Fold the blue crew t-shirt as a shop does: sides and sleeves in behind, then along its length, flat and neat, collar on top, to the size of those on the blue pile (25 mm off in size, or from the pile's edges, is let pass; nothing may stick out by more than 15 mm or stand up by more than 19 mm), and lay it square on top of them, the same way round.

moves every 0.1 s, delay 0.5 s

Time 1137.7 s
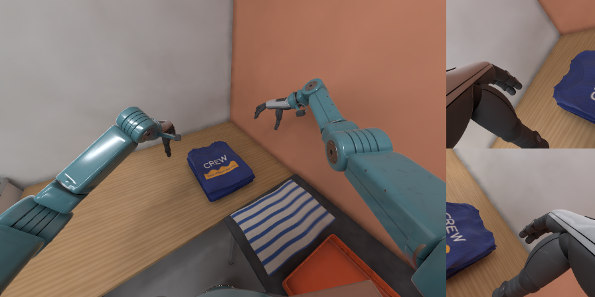C542 R549592399482597514422478558090t515494624i521600625m504599625e572557312 L448593362498598518507518402090t515505625i521401625m504401625e404577280 E492542

hold
hold
hold
hold
hold
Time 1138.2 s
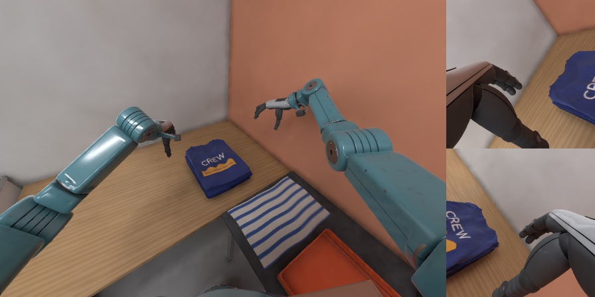C542 R549593399482598513421478558090t515494624i521600625m504599625e572557311 L448594362498598518507518402090t515505625i521401625m504401625e404577279 E492542

hold
hold
hold
hold
hold
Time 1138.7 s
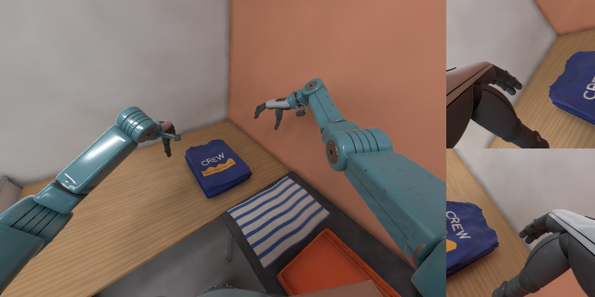C542 R549592399482598513421478558090t515494624i521600625m504599625e572557311 L448593362498598518507518402090t515505625i521401625m504401625e404577279 E492542

hold
hold
hold
hold
hold
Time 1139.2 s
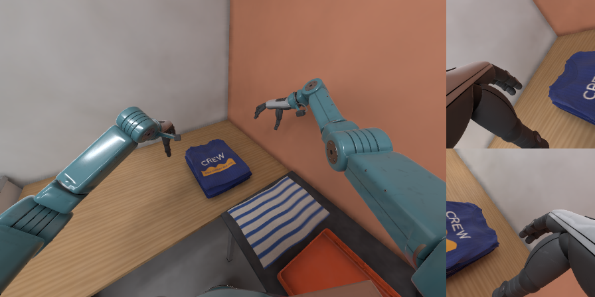C542 R549592399482598513421478558090t515494624i521600625m504599625e572557311 L448593362498598518507518402090t515505625i521401625m504401625e404577279 E492542

hold
hold
hold
hold
hold
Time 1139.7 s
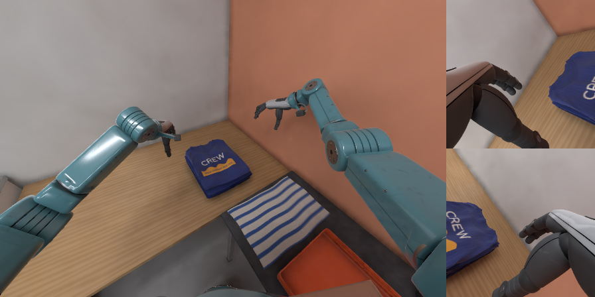C542 R549592399482598513421478558090t515494624i521600625m504599625e572557311 L448593362498598518507518402090t515505625i521401625m504401625e404577279 E492542

done
